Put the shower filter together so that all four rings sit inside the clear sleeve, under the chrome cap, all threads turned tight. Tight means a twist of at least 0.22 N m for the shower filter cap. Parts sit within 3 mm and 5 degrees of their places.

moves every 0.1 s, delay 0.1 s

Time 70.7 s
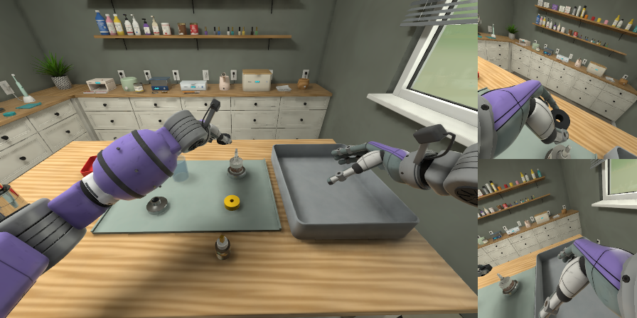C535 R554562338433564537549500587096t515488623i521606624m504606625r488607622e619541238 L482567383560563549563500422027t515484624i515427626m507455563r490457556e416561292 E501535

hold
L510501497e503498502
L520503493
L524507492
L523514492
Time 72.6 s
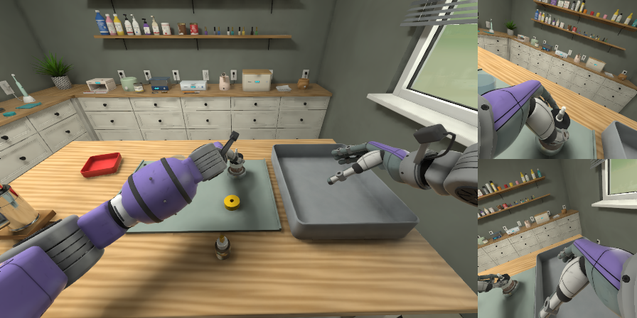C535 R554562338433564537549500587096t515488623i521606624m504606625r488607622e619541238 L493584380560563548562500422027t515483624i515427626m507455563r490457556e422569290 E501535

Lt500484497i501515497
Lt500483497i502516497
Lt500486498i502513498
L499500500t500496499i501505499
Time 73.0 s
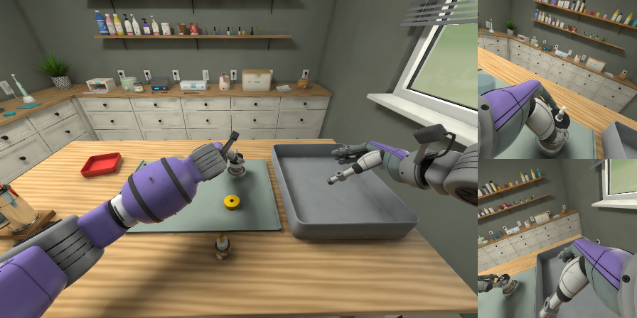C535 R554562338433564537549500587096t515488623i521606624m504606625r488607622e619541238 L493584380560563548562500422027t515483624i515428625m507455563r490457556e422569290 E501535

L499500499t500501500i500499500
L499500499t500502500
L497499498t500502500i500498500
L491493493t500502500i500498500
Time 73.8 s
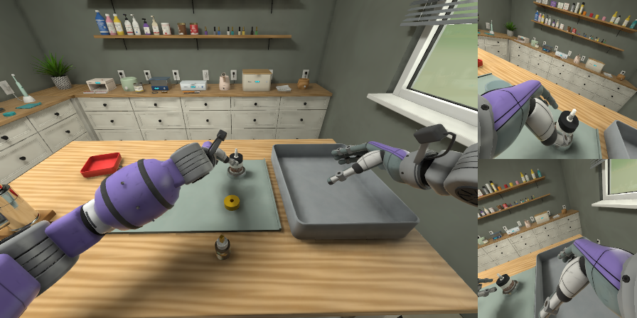C535 R554562338433564537549500587096t515488623i521606624m504606625r488607622e619540238 L485579371562563547560500420040t515492624i515417626m507456566r490458559e413568286 E501535

L492509454499514501500m500500506r500501505e463499472
L495514454499515501500r500500503e466498471
L496514456499515501500m499500503e469495472
L497512463499513500500e475494476
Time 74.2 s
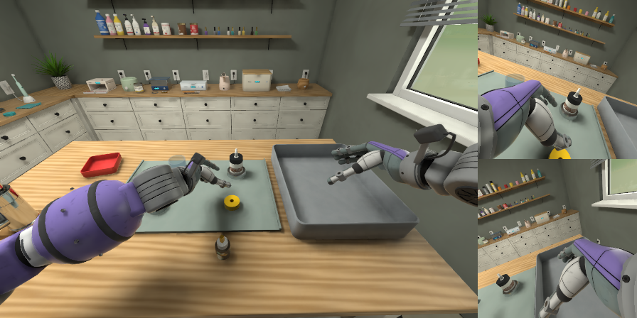C535 R554562338433564537549500587096t515488623i521606624m504606625r488607622e619540238 L482583350569565533543500410044t516494624i515413625m507456573r490460565e398568275 E501535

L498508474500510500500
L499505486
L500502495499502500500
hold
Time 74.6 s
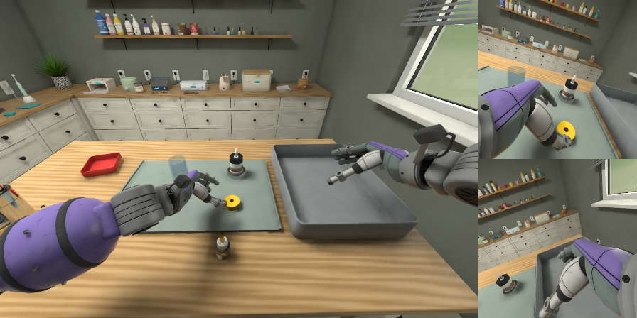C535 R554562338433564537549500587096t515488623i521606624m504606625r487607622e619541238 L481586340572565525533500405044t516494624i515413625m506457574r490460566e390566267 E501535

hold
hold
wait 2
L505508502t499495500i500505500
L510517504
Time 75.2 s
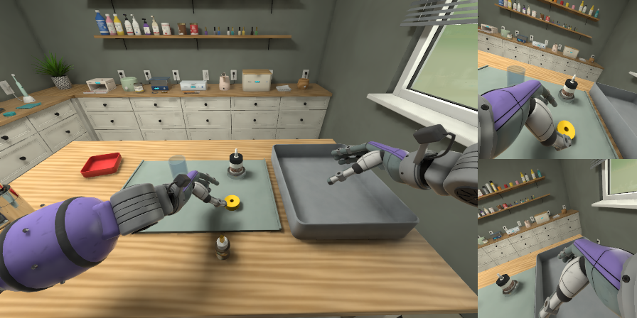C535 R554562338433564537549500587096t515488623i521606624m504606625r487607622e619541238 L481587340572565524532500405044t516494624i515413625m506457574r490460566e390566267 E501535

L513521504t500495500
L514520504t500496500i500505500
L513518504t500496500i500505500
L510516504i500505500
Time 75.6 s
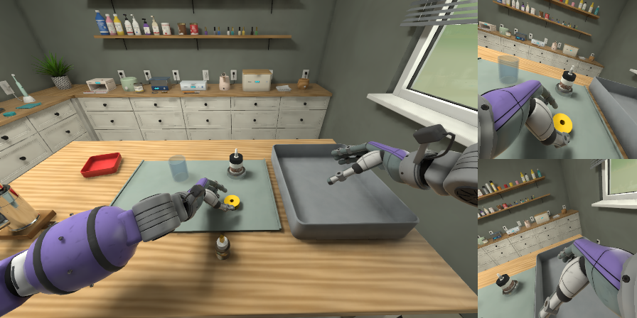C535 R554562338433564537549500587096t515488623i521606624m504606625r488607622e619541238 L487595342572565524532499405035t515488624i515419625m506457574r490460566e395572268 E501535

L505509502t500496500i500505500
L502503500t500496500i500505500
Lt500496500i500505500
Lt500496500i500505500
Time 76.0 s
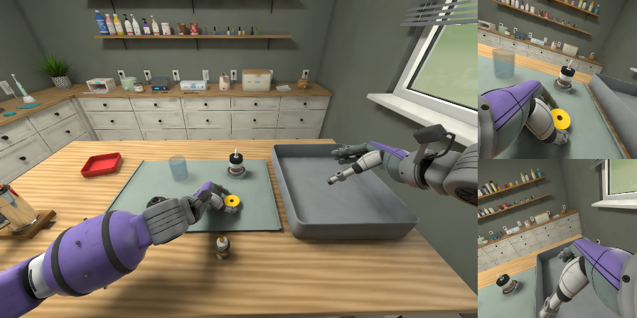C535 R554562338433564537549500587096t515488623i521606624m504606625r488607622e619541238 L489599343572565524532500405028t515484624i515425626m506457574r490460566e398575269 E501535

Li500504499
Lt501490499i501510498m501500498r500500498
Lt502484497i502516496m501500497r500500497
Lt502483497i502517497
Lt501482496i502518496m500500497r500500497
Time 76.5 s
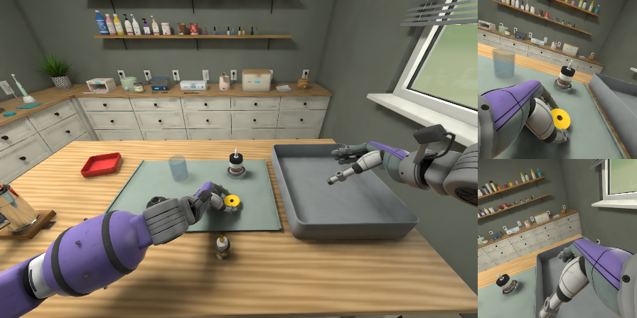C535 R554562338433564537549500587096t515488623i521606624m504606625r487607622e619541238 L489599343572565524532500405025t515482624i515427625m507457572r490460563e398575269 E501535

Lt501483497m500500497r500500497
L500498500m500500497
L500489501m500500497r500500497e498493505
L499478504e497488509
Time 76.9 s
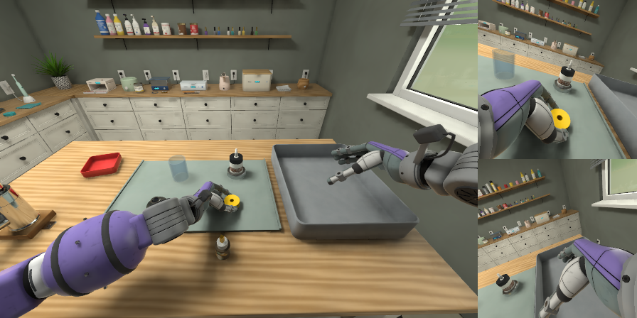C535 R554562338433564537549500587096t515488623i521606624m504606625r487607622e619541238 L489598343572565524532500405025t515482624i515427625m507457569r490460560e398575269 E501535

L497470513500498500500m500500497r500499497e500485514
L495466522500497500500
L493469531500496500500m500500497r500499498
L492473538500495500500
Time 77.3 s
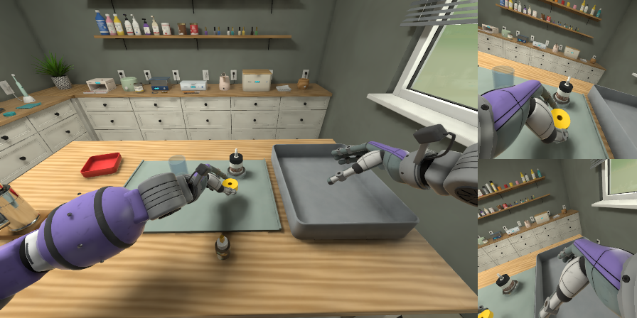C535 R554562338433564538549500587096t515488623i521606624m504606625r488607622e619541238 L488585350571565527535500406025t515482624i515427625m507457565r490459557e398569275 E501535

L492476539500495500500
L492476539501494500500m500499499r500498499e512485520
L492477538501494501500
L492478536500495500500
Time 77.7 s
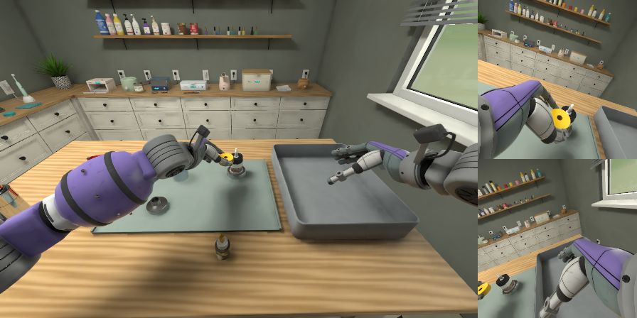C535 R554561338433564537549500587096t515488623i521606624m504606625r488607622e619540238 L484574368569565532543500410025t515482624i515427625m507456564r490457556e403562283 E501535

L494481529500496500500
L495486522500496500500
L497493511
hold
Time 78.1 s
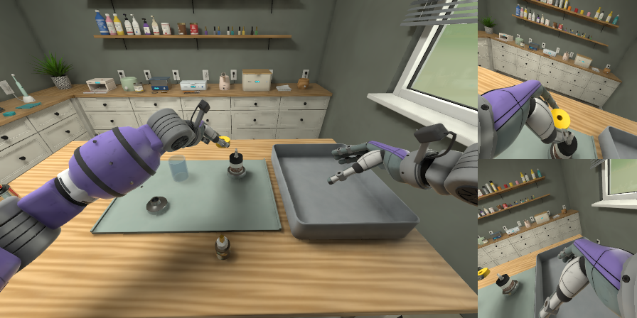C536 R554561338433564538549500587096t515488623i521606624m504606625r488607622e619540238 L481566380567565536548499412026t515482624i515427625m507456563r490456555e409557289 E501535

hold
hold
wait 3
L511501500
L523502500
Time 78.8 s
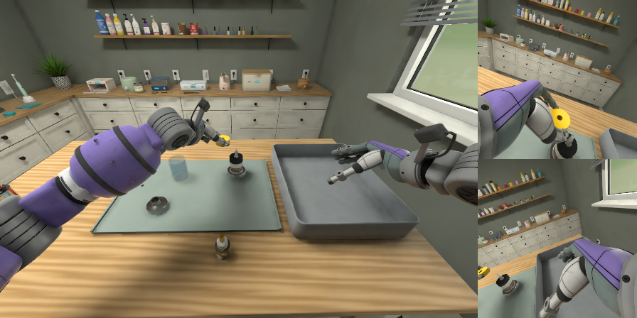C535 R554561338433564537549500587096t515488623i521606624m504606625r488607622e619540238 L481566380567565536548500412026t515482624i515427625m507456563r490456555e409557290 E501535

L527506499e517502508
L522510499
L513512500
L505512500
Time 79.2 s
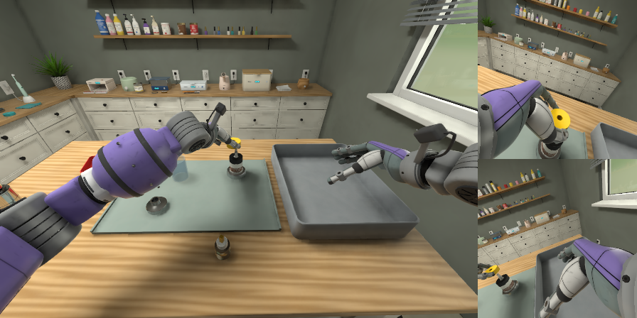C535 R554561338433564537549500587096t515488623i521606624m504606625r488607622e619540238 L491569379566565536548500412026t515482624i515427625m507456563r490456555e416559293 E501535

L500511500
L500511499
L500511499
L500511500
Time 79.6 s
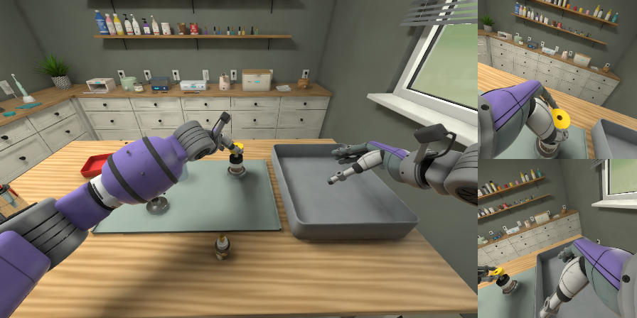C535 R554561338433564537549500587096t515488623i521606624m504606625r488607622e619540238 L493574379566565536548500412026t515482624i515427625m507456563r490456555e417561292 E501535

L500510501
L500510500
L500507500
hold
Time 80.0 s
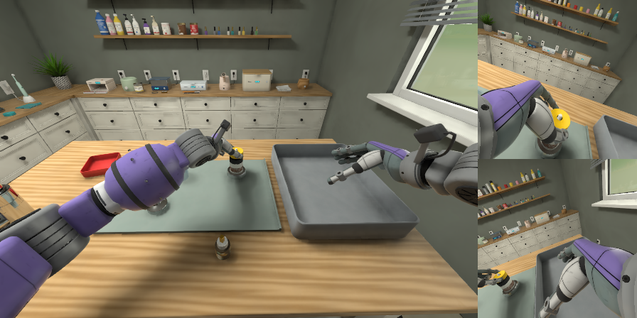C535 R554561338433564537549500587096t515488623i521606624m504606625r488607622e619540238 L493579379566565536548500412026t515482624i515427625m507456563r490456555e417564291 E501535

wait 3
L499500500t500491499i501509499
L499500499t499500500i500501500
L498500499t500501500i500499500
L497500499t500502500i500499500
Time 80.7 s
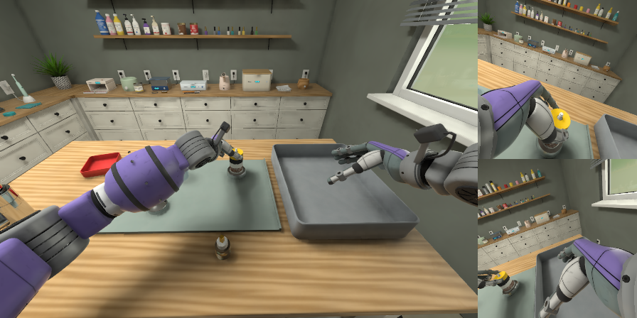C535 R554561338433564537549500587096t515488623i521606624m504606625r488607622e619540238 L492579379567565536548500412027t515483624i515426626m507456563r490456555e417564291 E501535

L493496496t500502500i500498500
L487490493t500502500i500497500e486493496
L481484490t500507500i500491500m500501504r500502504e479490493
L477481487t500512500i500486500m500501507r500503506
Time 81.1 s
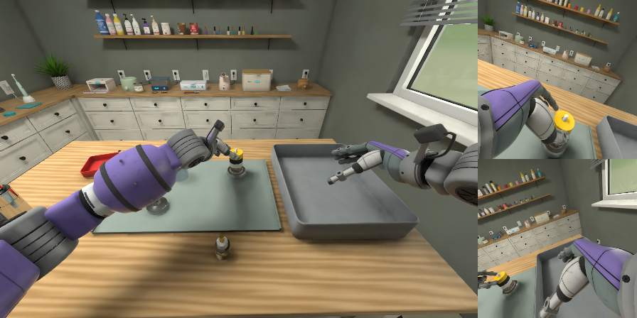C535 R554561338433564537549500587096t515488623i521606624m504606625r488607622e619541238 L488576377566565537548500412031t515486624i515423626m507456563r490456555e414563289 E501535

L479483487t500515500i500484500m500501508r500502507
L484486491t500510500m500500506r500501506
L490492495m500499504r500501505
hold
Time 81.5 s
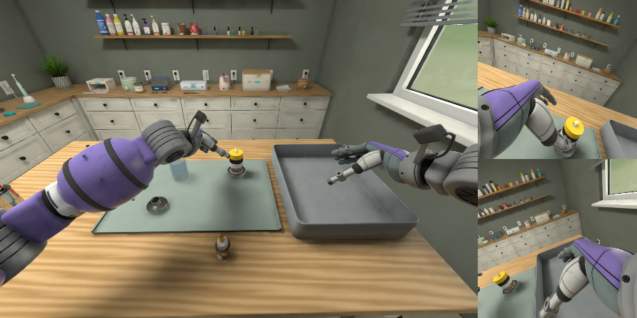C535 R554562338433564537549500587096t515488623i521606624m504606625r488607622e619541238 L480570372566565537548500413053t515500624i515407626m507457572r490459564e405560286 E501535

Lm500500502
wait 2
Lt500501500i501498500m499500504
Lt500505500i504494500m499498521
Lt500509499i506490499m498477542
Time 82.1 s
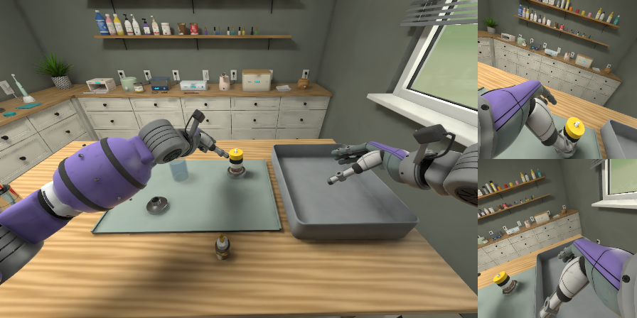C535 R554562338433564537549500587096t515488623i521606624m504606625r487607622e619541238 L479570372566565536548500412054t515501624i515406626m506457575r490460566e404559285 E501535

Lt500510499i507491499m500445546
Li505494499m500446530
Lm502458509
Lm501481500
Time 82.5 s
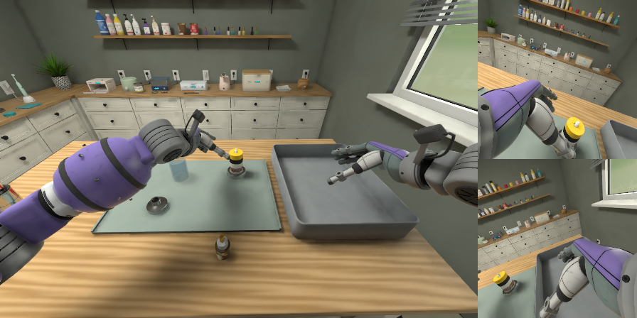C535 R554562338433564537549500587096t515488623i521606624m504606625r487607622e619541238 L479570372566565536548500412092t515511623i523395624m505413626r490460566e404559285 E501535

Lm501491499
hold
hold
hold
hold
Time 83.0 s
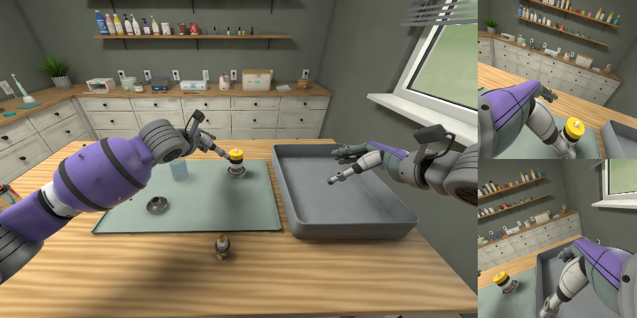C535 R554562338433564537549500587096t515488623i521606624m504606625r488607622e619541238 L479570372566565536548500412096t515512623i523395625m506393625r490460566e404559285 E501535

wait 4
L487500498500497500500t500491501i500506501m500506500
L472500495501494500500i500512501m500512500
L460500493501492500500t500492501m500513500e475497481
L452500492500490499500t500494500m500505500e472494477
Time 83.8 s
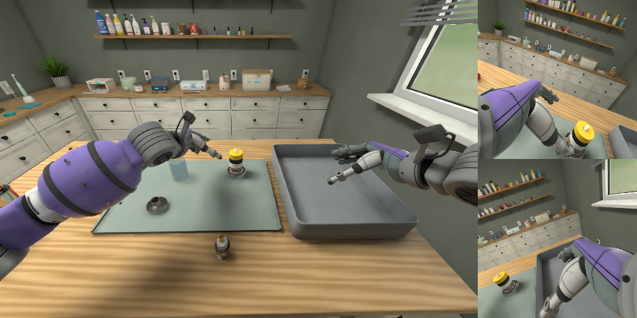C535 R554562338433564537549500587096t515488623i521606624m504606625r488607622e619540238 L471570371564565541553500415086t515504624i523405627m506402625r490460566e401560283 E501535

L448501491500489499500i500500499m500503500e472494474
L449503491501489499500t500496501i500498500m500502500e474494473
L450508491500489500500t500499500i501500500m500502500
L453512492500490500500i500501500
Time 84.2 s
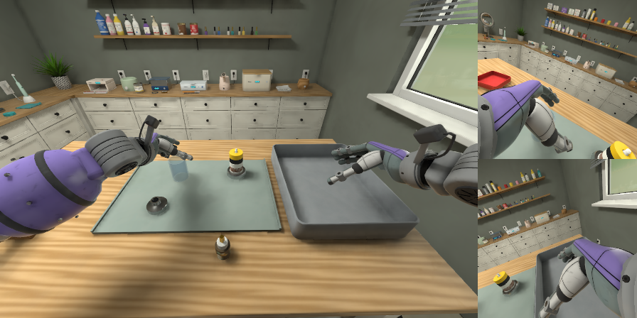C535 R554562338433564537549500587096t515488623i521606624m504606625r487607622e619540238 L448570368557564552567500426078t515499625i523406626m506407625r490460566e388557272 E501535

L465516494501492499500
L477518496500493499500
L489511499500496500500
L496504500
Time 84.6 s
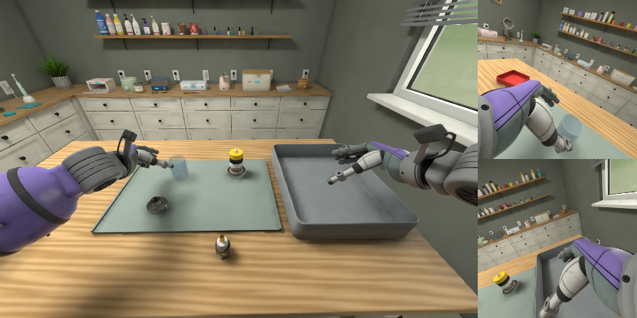C535 R554561338433564537549500587096t515488623i521606624m504606625r488607622e619540238 L435576365552563558575500433077t515499624i523408626m506407625r490460566e382557262 E501535

hold
hold
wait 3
L506507506t500494500i500504500m500505500
L511513512
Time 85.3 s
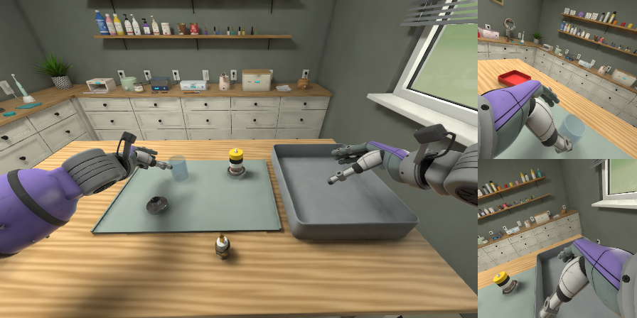C535 R554561338433564537549500587096t515488623i521606624m504606625r488607622e619541238 L434578366551563559575500434077t515499624i523408626m506407625r490460566e382557262 E501535

L514516515m500505500
L513516516t500495500i500504500m500505500e514510514
L512515515t500495500i500504500m500505500
L511512512t500495500i500504500m500505500
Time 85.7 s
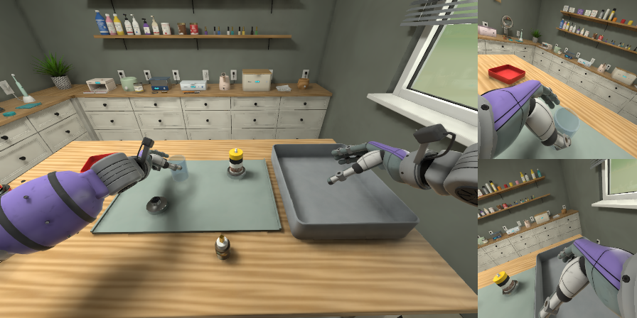C535 R554562338433564537549500587096t515488623i521606624m504606625r488607622e619540238 L440585372551563558575500434064t515492624i523413626m506414625r490460566e388562267 E501535

L507508507t500495500i500504500m500505500
L502503502t500501500i500504500m500505500
Lt500501500i500504500m500505500
Li500505500m500505500
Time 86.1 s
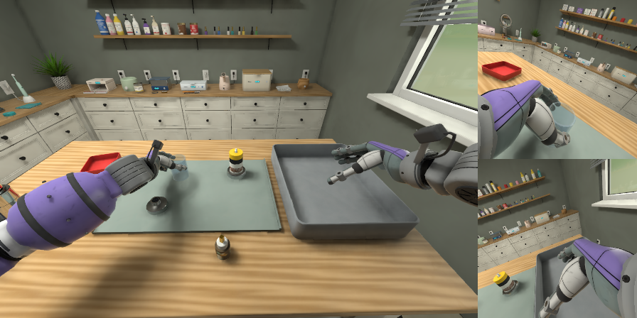C535 R554561338433564537549500587096t515488623i521606624m504606625r488607622e619541238 L442587375551563558575500434056t515489624i523418626m506420625r490460566e391564270 E501535

Li500505500m500499500
Li500505500
Li500505500
Lt500493500i500502500m500504500
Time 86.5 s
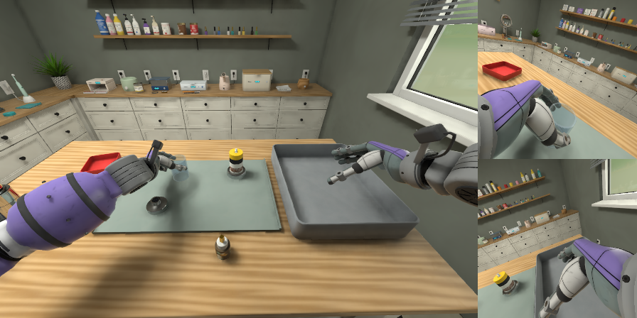C535 R554561338433564537549500587096t515488623i521606624m504606625r488607622e619540238 L442587375551563558575500434055t515491624i523422626m506420625r490460566e391564270 E501535

Lt501485499i500505499m500508499r500500497
Lt501480498i499507499m500510498
Li499509498r500500497
Lt501481498i499510499m500510498r500500497
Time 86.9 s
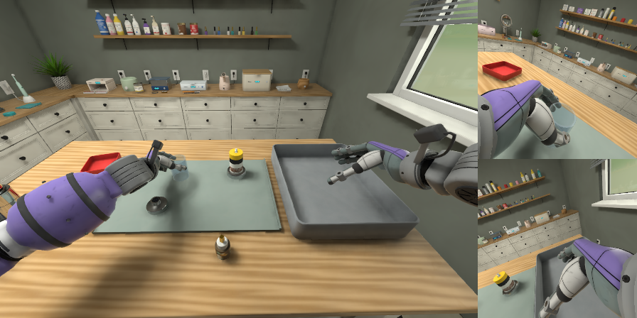C535 R554561338433564537549500587096t515488623i521606624m504606625r488607622e619540238 L442587375551563558575500434051t515488624i523422626m506422625r490460563e391564270 E501535

Li499510498r500500497
hold
Lr500499497
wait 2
Lr500499498
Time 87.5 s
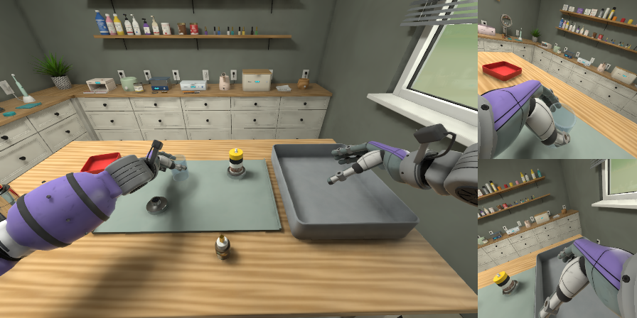C535 R554561338433564537549500587096t515488623i521606624m504606625r488607622e619540238 L442587375551563558575500434050t515489624i523423625m507423625r490459558e391564270 E501535

hold
hold
Lr500499499
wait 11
L501489500
L504477500
L514468501500502500500
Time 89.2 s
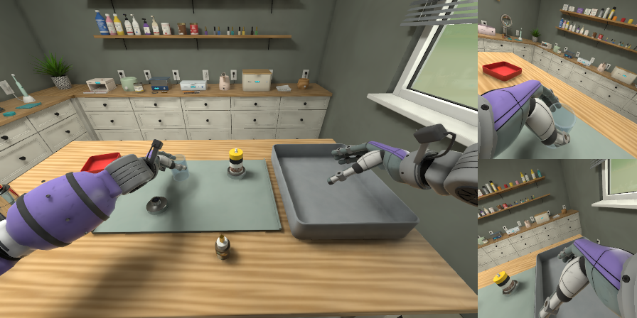C535 R554561338433564537549500587096t515488623i521606624m504606625r487607622e619541238 L442586375551563558575500434050t515489624i523423625m507423625r490457556e391564270 E501535

L525466503500504500500e509489517
L534469504500504500500e514490522
L539475504500505500500
L542476504500506500500
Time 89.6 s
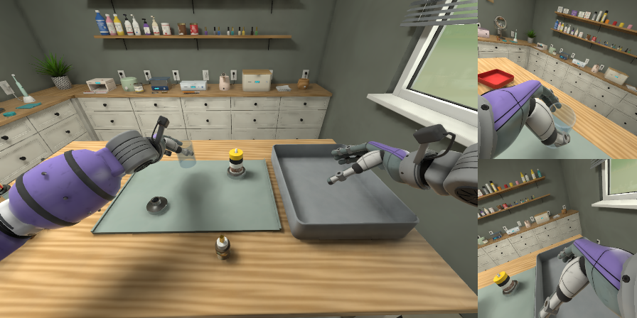C535 R554562338433564537549500587096t515488623i521606624m504606625r488607622e619541238 L452572376553563556573500431050t515489624i523423625m507423625r490457556e395560277 E501535

L542475504500506500500
L542476504500505500500
L539478504500505500500e524489520
L532482503500504500500e519489516
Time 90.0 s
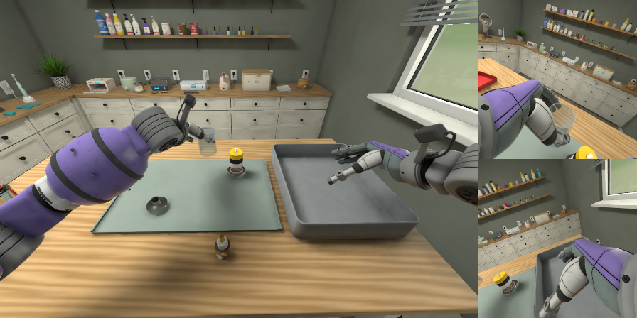C535 R554561338433564537549500587096t515488623i521606624m504606625r487607622e619540238 L471561377558563552567500425050t515489624i523423625m507423625r490457556e406558287 E501535

L522487502500503500500
L512494501
L504497500
hold
